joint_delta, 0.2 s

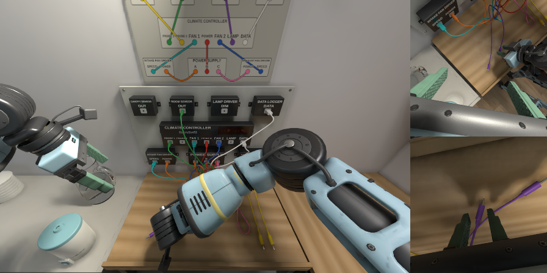R joints 117 -10 -122 98 64 -65 -63, 417 91 38, 42 3 -91, -6 100 0, 32. L joints 84 59 -34 123 94 -103 3, 429 269 302, 22 -30 -93, -81 -58 0, 110. Torso joints 446. Base. Head 0 34. Camera 180 0 579, 83 0 -55, 0 -100 0

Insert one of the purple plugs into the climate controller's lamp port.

R479504500488484497493500 L498501500500499501499500 B500500500 E500500
